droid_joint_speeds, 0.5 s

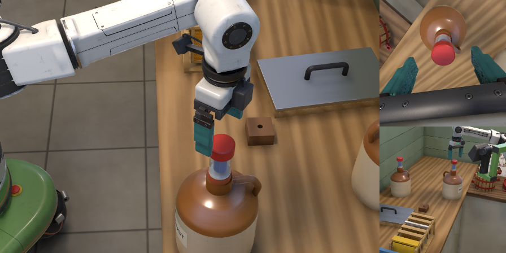R joints 39 106 -81 89 106 -99 53, 904 0 339, 0 0 -100, 0 100 0, 91. Torso joints 431. Camera 1237 -639 1115, -36 58 -73, 84 54 1

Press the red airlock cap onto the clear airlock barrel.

[0.24, 0.17, 0.20, 0.35, 0.26, -0.04, 0.20, 0.00, -0.002]
